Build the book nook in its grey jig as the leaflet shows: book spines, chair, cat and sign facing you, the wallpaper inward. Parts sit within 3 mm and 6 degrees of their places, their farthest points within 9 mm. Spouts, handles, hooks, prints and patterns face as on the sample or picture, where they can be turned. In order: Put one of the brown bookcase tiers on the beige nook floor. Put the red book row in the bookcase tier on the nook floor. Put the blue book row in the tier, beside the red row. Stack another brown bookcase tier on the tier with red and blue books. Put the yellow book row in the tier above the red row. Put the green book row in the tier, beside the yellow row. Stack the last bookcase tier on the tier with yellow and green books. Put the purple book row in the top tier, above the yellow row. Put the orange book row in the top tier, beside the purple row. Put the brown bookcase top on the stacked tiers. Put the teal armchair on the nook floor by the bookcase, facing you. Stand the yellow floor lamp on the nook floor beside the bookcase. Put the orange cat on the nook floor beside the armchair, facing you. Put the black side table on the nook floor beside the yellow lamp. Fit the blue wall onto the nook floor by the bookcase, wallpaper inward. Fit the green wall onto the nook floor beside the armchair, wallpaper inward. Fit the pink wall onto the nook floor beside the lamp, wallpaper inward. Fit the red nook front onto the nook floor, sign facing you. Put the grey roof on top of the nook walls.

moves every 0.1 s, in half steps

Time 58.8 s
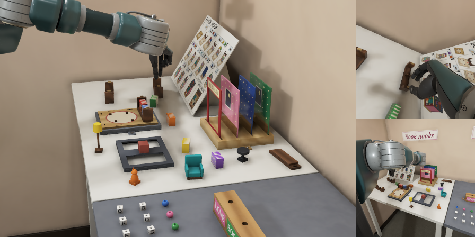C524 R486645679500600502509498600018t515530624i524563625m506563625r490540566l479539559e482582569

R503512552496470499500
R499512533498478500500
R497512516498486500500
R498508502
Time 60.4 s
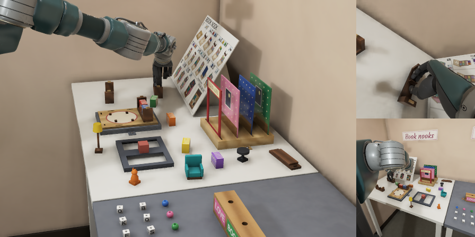C524 R486660689500600500491500600018t515530624i524563625m506563625r490540566l479539559e469590585

hold
R497496493t500502500i500497500m500498500
Rt500504500i500495500m500496500
R495496493i500495500
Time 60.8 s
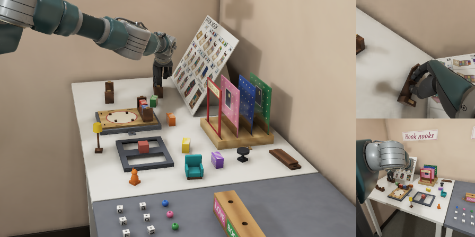C524 R486660689500600500491500600013t515533624i524560625m506561625r490540566l479539559e469590586

Rt500504500i500495500m500496500
Rt500503500i500495500m500496500
Rt500503500i500495500m500496500
Rt500503500i500494500m500496500
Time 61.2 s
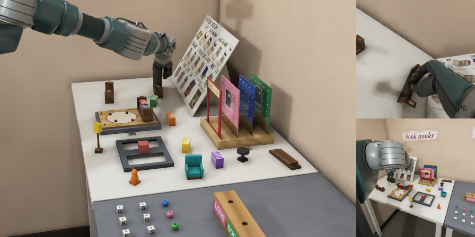C524 R486660689500600500491500600005t515536624i524555626m506557625r490540566l479539559e469590585

Rt500504500m500496500
Ri500498499m500496500
Rt500501500i499497499m499500500
Rt500506498i499495498m500499499r500500498l500501499
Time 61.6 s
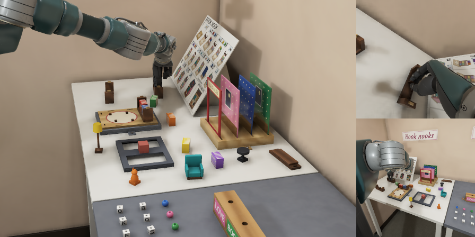C524 R486660689500600500491500600001t515537625i524552626m506554625r490540566l479539559e469590585

Rt501508497i499494498m500498498r500500497l501500497
Ri499495498
Rt501508497i498495498m500496498r500500497l501500497
Rr500500497
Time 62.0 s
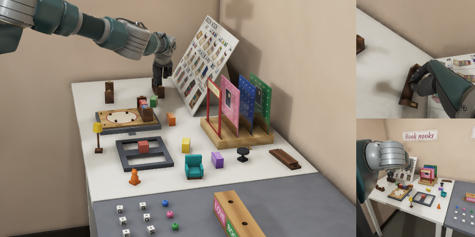C524 R486660689500600500491500600000t515538624i524551625m507554625r490540563l479539556e469590585

Rr500500497l500500498
Rr500500497l500500498
hold
Ri499495499m499497499r500501497l500501498
hold
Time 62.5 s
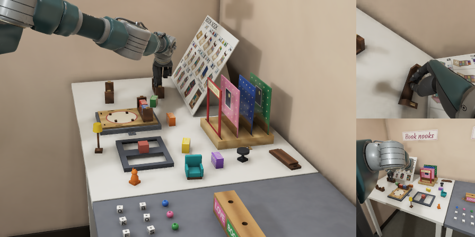C524 R486660689500600500491500600000t515538624i523551626m507553625r490540559l479539553e469590585

R495494493
Rr500501498l500501499
hold
hold
R496482489t501509497r499501499l500501499
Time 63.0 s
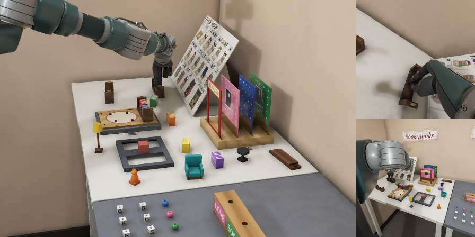C524 R486660689500600500491500600000t515538624i524551626m506553625r490541556l478541552e469590585

R497466485
R499460469e516480493
R495460450500498500500
R493454431
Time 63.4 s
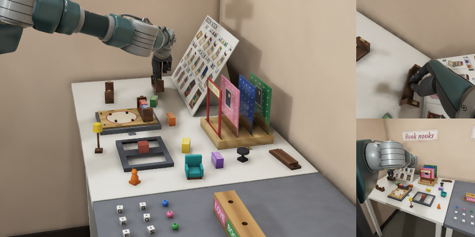C524 R486653684500600500491500600000t515538624i524551626m506553625r490542556l478542551e476586577

R490452416500498502500
R490456408500498502500
R488462403500496502500
R487468401e524482429
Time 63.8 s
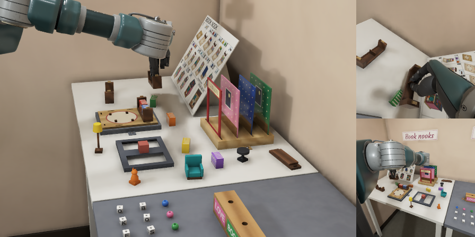C524 R484643665500600500489500599000t515538624i524551626m506553625r490542556l478542551e486581557

R487474399500498502500
R488482397500498502500
R486490395497496503500
R484494394
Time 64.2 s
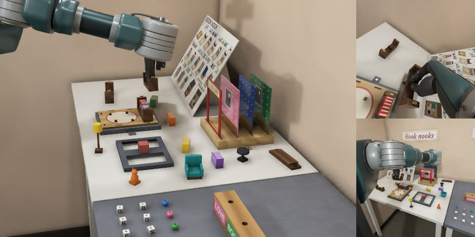C524 R481638644499600500487500599000t515538624i524551626m506553625r490542556l478542551e489578536

R483498398
R487500411500498502500
R490502426
R492508451
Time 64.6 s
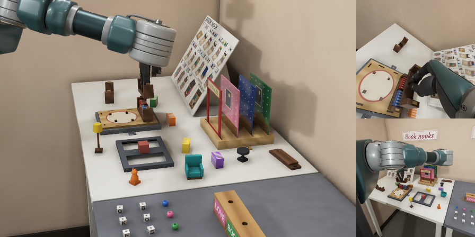C524 R478638625499600500486500599000t515538624i524551626m506553625r490542556l478542551e488575517

R496514472500498500500e502496502
R499512487e504500517
hold
hold
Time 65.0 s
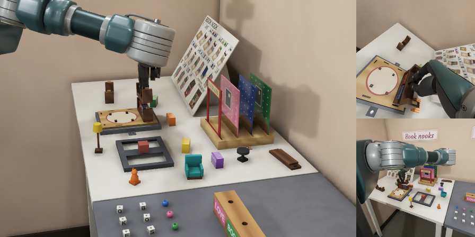C524 R477640622499600500485500599000t515538624i524551626m506553625r490542556l478542551e487574515

hold
hold
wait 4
R501502496
R501504496
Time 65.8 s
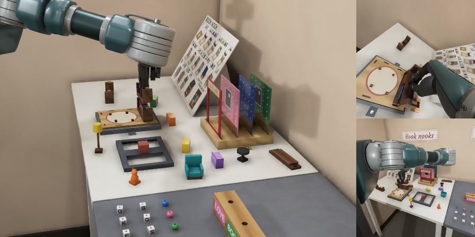C524 R478640622499600500485500599000t515538624i524551626m506553625r490542556l478542551e487574515

hold
hold
hold
R498500498
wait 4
R499502496504500501500
R501504496508500502500
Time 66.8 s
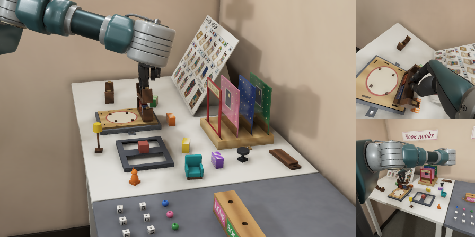C524 R478640622499600500485500599000t515538624i524551626m506553625r490542556l478542551e487575515

R501506496511500505500
R501508496513502505500
R501506496511502505500
R501504496508500502500
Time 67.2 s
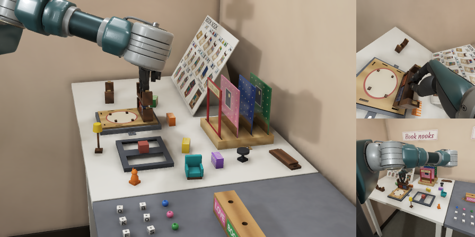C524 R478641622495599509486490599000t515538624i524551626m506553625r490542556l478542551e486576511

R499506496504500501500
R499510496
R500510498
R498510498
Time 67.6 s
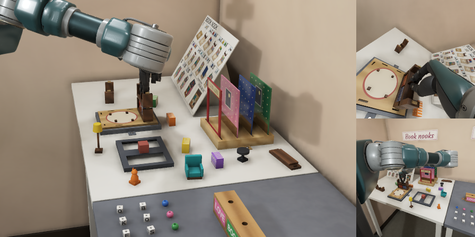C524 R478642622495599511486489598000t515538624i524551626m506553625r490542556l478542551e485576511

R498512498
R499512496
R499508496t502508498i499495498r500501500
hold
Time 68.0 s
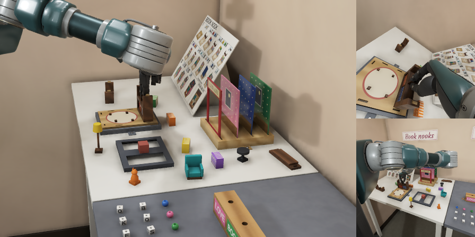C524 R478644622495599511486489598000t515538624i524551626m506553625r490542556l478542551e485577511

hold
Rt501504499i499497499m500498499
Rt500500499i499500500m500499500r500499500
Rt500499500i500501500m500501500
Rt500498500i500502500m500502500
Rt500498500i500502500m500503500
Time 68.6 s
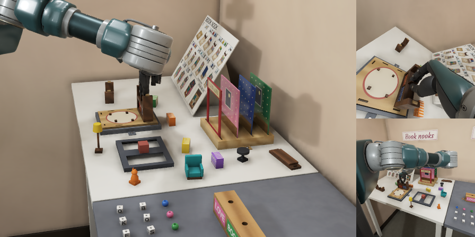C524 R478644622495599511486489598002t515537624i524552626m506555625r490542556l478542551e485577511

Rt500497500i500503500m500503500
Rt500494500i500510500m500506500r500500503l500499503
Rt500496500r500499503
Rm500504500r500499507l501498506
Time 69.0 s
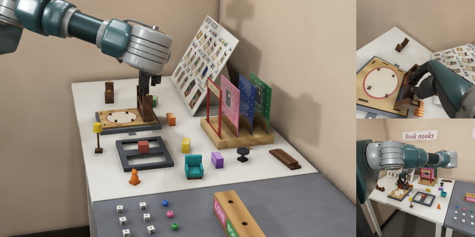C524 R478644622495599511486489598015t515531624i524562626m506561625r490541559l478541553e485577511

hold
Ri500500499l500500503
R500496498r500500502l500500502
R500480498r500500502l500500502
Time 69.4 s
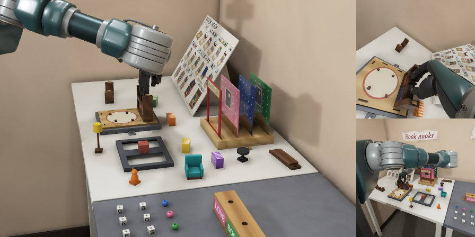C524 R478643622495599510486489598016t515531624i524562625m506562625r490541564l478540558e485577511

R499462496r500500502
R505450489500508500500
R513448478500518500500
R517464467500528500500
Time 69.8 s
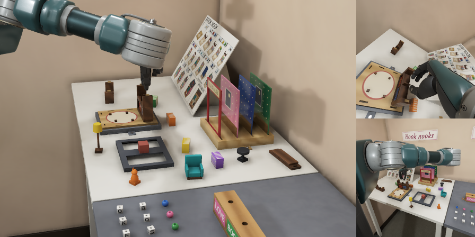C524 R479633619496599511495489599016t515531624i524562625m506562625r490541565l478540559e485573507

R523480460498534500500
R526488457498538500500
R526490455498538500500t500496500i500504500m500504500
R526492455496538499500t500491500i500509500m500510500
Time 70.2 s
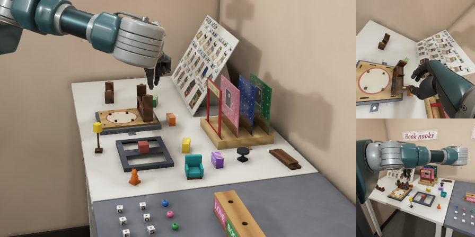C524 R485630610499599510522490597020t515529624i524564625m506564625r490541565l478540559e481570498

R526492455496538499500t500489500i500511500m500512500
R526496455498538500500
R528500455498538502500
R526506455498538502500
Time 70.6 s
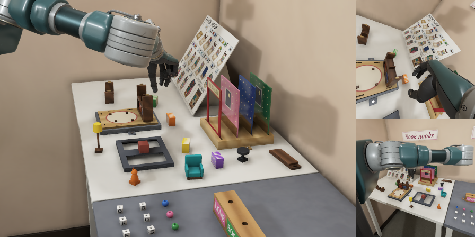C524 R492629601502600508549492587039t515520624i524574625m506574625r490541565l478540559e478568492

R526512455498538502500
R524520458498538502500
R524526458496538499500
R523528460496538499500
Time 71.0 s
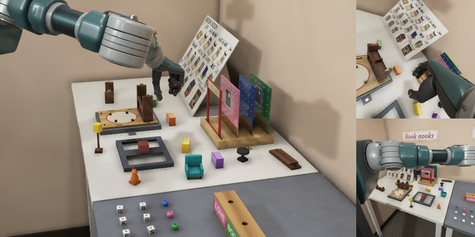C524 R496632594503600506569494572040t515520624i524574625m506575625r490541565l478540559e476567488

R523528460498538502500
R523528460498538502500
R524528458498538502500e510512519
R522530458498538502500e510514519
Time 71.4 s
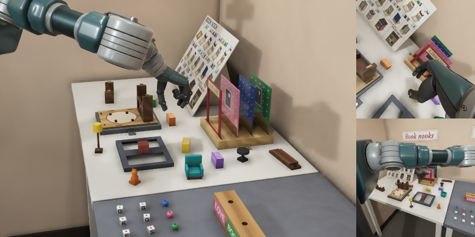C524 R502639584503600503589496546040t515520624i524574625m506575625r490541565l478540559e475568488

R523528460498538502500e512516521
R523528460498538502500
R523528460498538502500
R521530460500538502500
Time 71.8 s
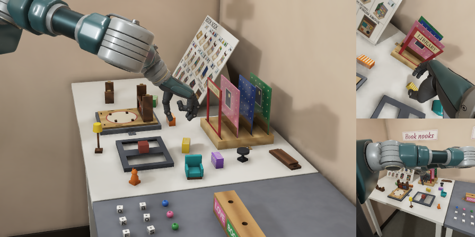C524 R507644576502600501598498519040t515520624i524574625m506575625r490541565l478540559e475569488

R523528460500538502500
R521528462500536502500
R519526467500532502500
R513524476498522502500
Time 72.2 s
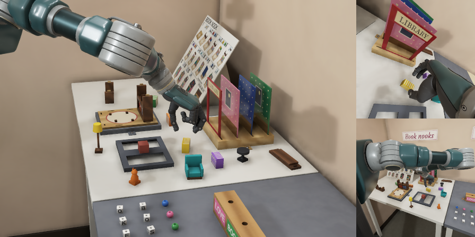C524 R511650569500600501600500494040t515520624i524574625m506575625r490541565l478540559e476571490

R507520485498514502500
R502512492500506500500
hold
hold
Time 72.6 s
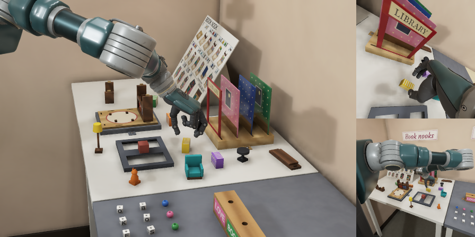C524 R512652568500600500599500489040t515520624i524574625m506575625r490541565l478540559e476572490

hold
hold
R498514500
R496528501
R496536499
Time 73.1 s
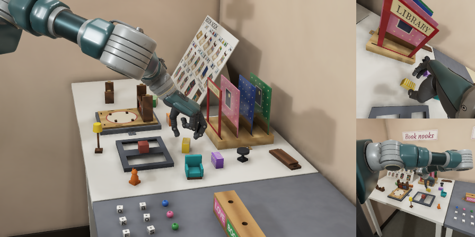C524 R512653568500600500599500490040t515520624i524574625m506575625r490541565l478540559e477574491

R498536498500502500500
R498530498
R498524498
hold
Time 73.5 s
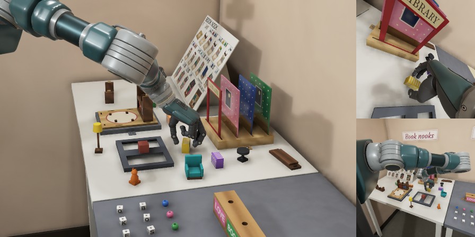C524 R511660569500600500599500489040t515520624i524574625m506575625r490541565l478540559e477577493

hold
hold
Rt500505500i500496500m500495500
hold
hold
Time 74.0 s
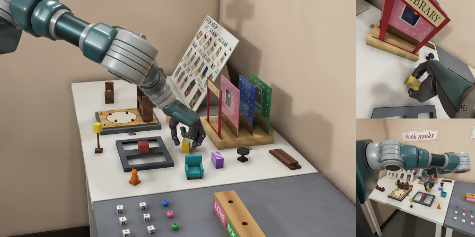C524 R511661569500600500599500489033t515523624i524571625m506571625r490541565l478540559e477577493

Rt500503500i500496500m500495500
Rt500503500
Ri500496500m500495500
Rt500503500i500496500m500495500
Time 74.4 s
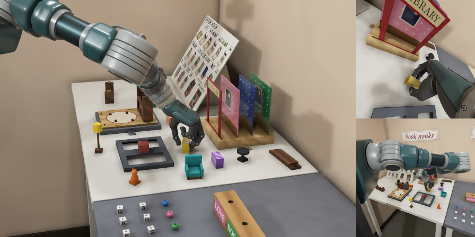C524 R511661569500600500599500489026t515526624i524567625m506566625r490541565l478540559e477577493

Rt500503500m500495500
Rt500503500i500496500m500495500
Rt500499500i500496500m500498500
Ri500496500m500501500
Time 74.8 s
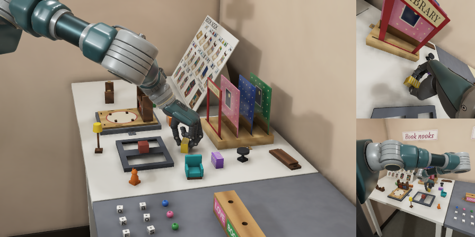C524 R511661569500600500599500489020t515527624i524563625m506562626r490541565l478540559e477577493

Rt500503499i499500500m500498499
Rt501512498i499498499m500495498r500500499l501500499
Rt502518496i499495498m500492497r500500497l501500497
Rt502518495i499493498m499492497
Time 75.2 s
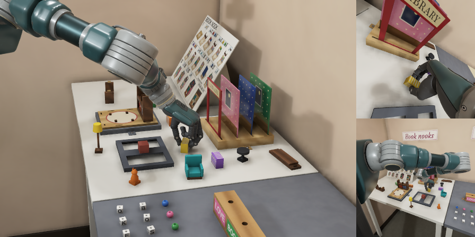C524 R511661569500600500599500489018t515529624i523563625m507561625r490541564l479540558e477577493

Ri499492497m499490496r500500497
Rt501516495r500500497l500500498
Rl501501498
Ri499492498r500500497l501501498
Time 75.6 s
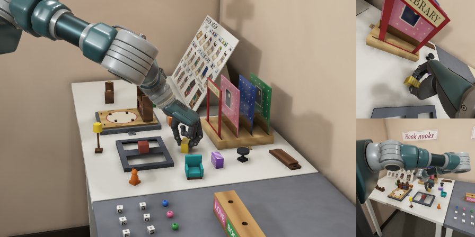C524 R511661569500600500599500489017t515530624i523562625m506561625r490541561l479540555e477577493

R498494500l500501498
R495480503500498500500r500501497l500500498
R487466520500494500500
R476456544500490500500r500501498l500501498e519506535
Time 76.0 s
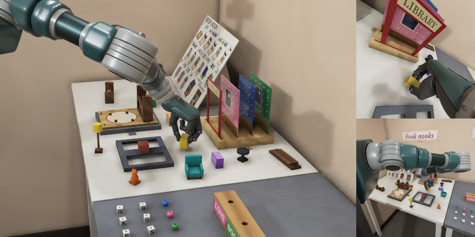C524 R511658570500600500599500490017t515530624i523562625m506561625r490541558l479541553e477576493

R465452564500486500500
R461448575500484500500
R458448579500482500500r499501499
R458448579502482498500
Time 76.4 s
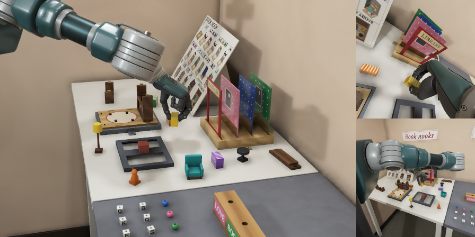C524 R502645587500600500600500502017t515530624i523562625m506561625r490542557l478542551e481578502

R459448577502482498500e526516577
R459446577500482500500e526512586
R458450579500482500500e525512593
R453456582500482500500e521514599
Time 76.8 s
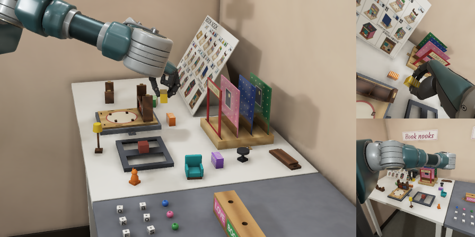C524 R493633605501600500599499516017t515530624i523562625m506561625r490542556l478542551e486580516

R448466581500482500500e516512604
R442478577502484500500
R444492568502486500500
R454498553502488500500t500516495r500501500
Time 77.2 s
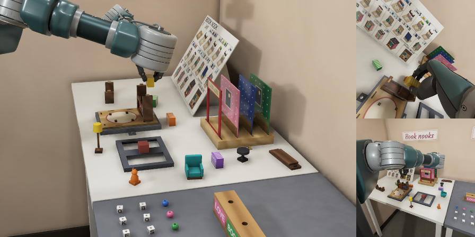C524 R481628622501600501596499528017t515530624i523562625m506561625r490542556l478542551e488583534

R468506534500490500500
R482514517
R493514505
R496508499
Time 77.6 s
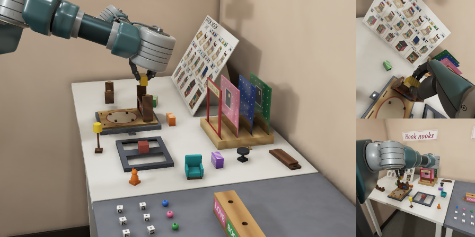C524 R476630628501600500595499532017t515529624i523562625m506561625r490543556l478542551e487585540

hold
hold
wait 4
R501510494500502500500
R502518492500504500500
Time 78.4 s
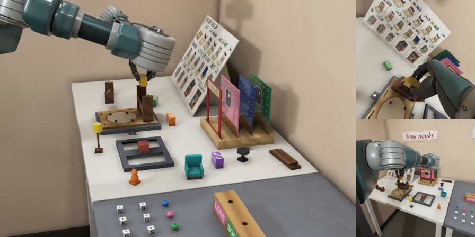C524 R476631627501600500595499531017t515529624i523562625m506561625r490543556l478542551e487586540

R501520494
R501518496
R498518500
R498516500
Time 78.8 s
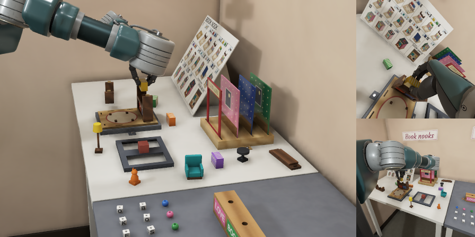C524 R476635627501600500595499530017t515529624i523562625m506561625r490543556l478542551e486587540

R498516500
R500518498
R501522496e497506516
R499526496e497506516
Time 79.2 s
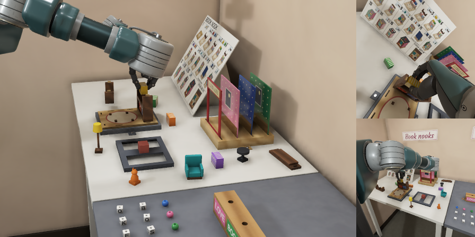C524 R476638628501600500595499530017t515529624i523562625m506561625r490543556l478542551e486589540

R499524496
R499520496
R499514496
R501508496
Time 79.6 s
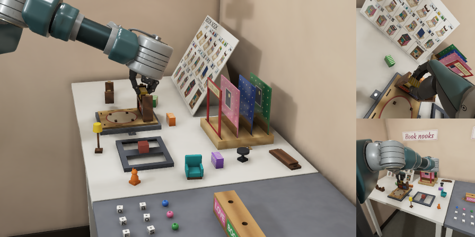C524 R476642628501600500595499530017t515529624i523562625m506561625r490543556l478542551e485590540

R501504496
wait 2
Rt500508498i500496499m500496499
R499502496t500501500i500500501m500499500
Rt500499500i500501500m500501500
Rt500499500i500502500m500502500
Rt500498499i500502499m500502499
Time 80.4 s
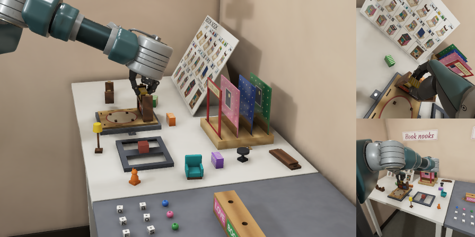C524 R476643627501600500595499530021t514527624i523564625m506563625r490543556l478542551e485590540

Rt500498500i500503500m500503500
Rt500494500i500506500m500508500r500498503l500498502
Rt500496500i500506500r500497504l501498503
Rr500498507l501498505
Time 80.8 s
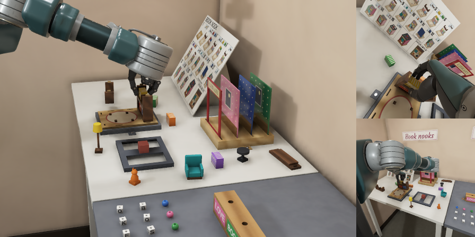C524 R476643627501600500595499530033t514523624i523570625m506570625r490541559l478540554e485590540

Rl500500504
Rr500500504l500500502
R500498498l500500502
R500484498r500500502
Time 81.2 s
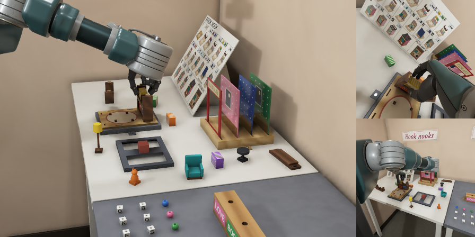C524 R476643627501600500595499530034t514522624i523571625m506571625r490540564l478540557e485590540

R500468498r500500502l500500502
R501462504500502500500
R502464517500508500500t501497500i500504500m500503500l501500501
R503470533500514500500
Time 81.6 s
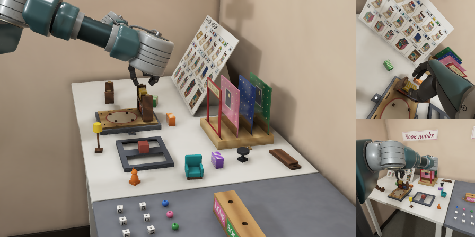C524 R477634630501600501596499526037t515521624i523573625m506573625r490540566l479539559e486588543

R507478544500518500500i500503500e491496578
R511498554500522500500e485500585
R518520559500524500500
R519546564500528500500
